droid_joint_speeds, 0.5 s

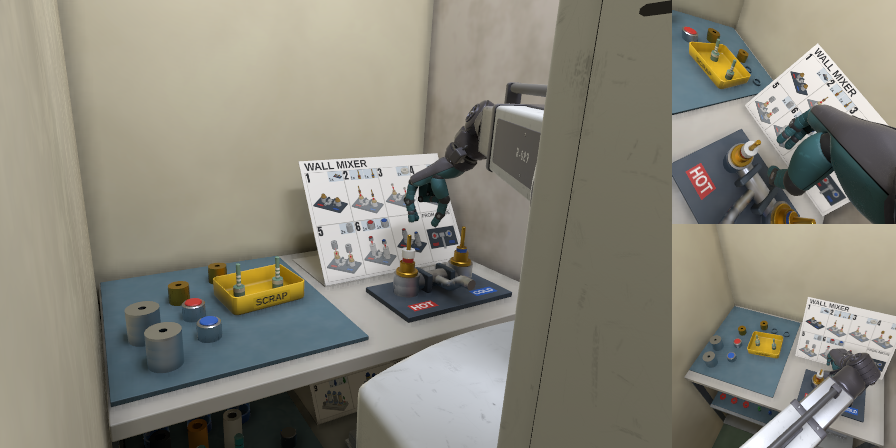R joints 28 92 83 31 -70 -59, 641 -202 175, 0 0 -100, 90 43 1, 35, tips 15 23 122, 24 72 123, 6 73 123, -9 31 78, -18 32 70. Torso joints 699. Base. Camera -147 353 433, 88 -39 -28, -40 -92 2

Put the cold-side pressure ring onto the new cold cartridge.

[-0.09, -0.01, -0.028, -0.03, 0.06, 0.06, 0.62, 0.000, 0.000, 0.000, 0.000, 0.000, 0.000, 0.000, 0.000, 0.000, 0.000, 0.000, 0.000, 0.000, 0.000, 0.000, 0.000, 0.000, 0.000, 0.000]
